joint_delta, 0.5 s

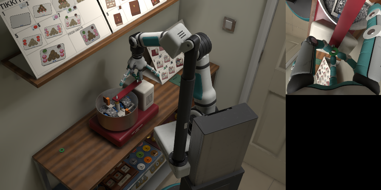R joints -21 9 108 0 63 22, 501 171 1112, 0 1 -100, 100 -2 0, 21, tips 0 -19 132, 107 -35 134, 12 15 132, -11 14 132, -111 -36 130. Torso joints 701. Base. Camera -832 675 2286, 68 -28 -68, -37 -93 0

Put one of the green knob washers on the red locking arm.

R500504504500491500485t500503498i501500499m498498498r502497498l500500500
